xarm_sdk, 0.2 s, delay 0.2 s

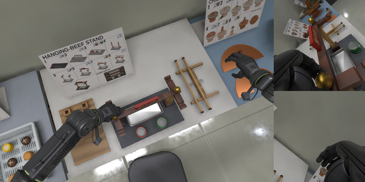R 521 -339 373, 34 3 -94, 94 8 34, 48, tips 7 9 104, 18 70 105, 3 70 105, -10 69 102, -23 71 91. L 467 160 267, 0 0 -100, -38 93 0, 21, tips 12 -24 104, 18 -60 107, 3 -55 106, -8 -34 56, -18 -33 50. Base. Camera 329 95 1047, 27 -7 -96, -25 -97 0
right.set_servo_cartesian([521.1, -339.2, 373.3, 160.3, -0.3, 95.0])
right.set_gripper_position(511)
right.move_thumb(6.9, 9.3, 103.7)
right.move_index(18.1, 70.3, 104.9)
right.move_middle(3.0, 70.4, 104.8)
right.move_ring(-10.5, 69.4, 102.3)
right.move_little(-23.4, 71.1, 91.4)
left.set_servo_cartesian([467.3, 160.2, 267.1, -179.9, 0.0, -158.0])
left.set_gripper_position(219)
left.move_thumb(12.5, -24.2, 104.3)
left.move_index(18.0, -59.8, 107.2)
left.move_middle(3.3, -55.4, 106.4)
left.move_ring(-8.4, -33.8, 55.8)
left.move_little(-18.1, -32.8, 50.4)
base.move(0.0, 0.0, 0.0)

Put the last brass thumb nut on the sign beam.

right.set_servo_cartesian([521.2, -339.2, 373.1, 160.3, -0.2, 95.0])
right.set_gripper_position(510)
right.move_thumb(6.6, 8.9, 103.8)
right.move_index(17.8, 70.7, 104.9)
right.move_middle(3.0, 70.7, 104.4)
right.move_ring(-10.4, 69.7, 102.3)
left.set_servo_cartesian([467.2, 160.2, 265.6, -180.0, -0.1, -157.9])
left.set_gripper_position(488)
left.move_thumb(8.2, -4.4, 103.3)
left.move_index(18.0, -69.4, 107.2)
left.move_middle(4.3, -60.9, 105.3)
left.move_ring(-8.4, -34.0, 56.2)
left.move_little(-18.0, -32.9, 50.5)
base.move(-0.1, 0.0, 0.0)
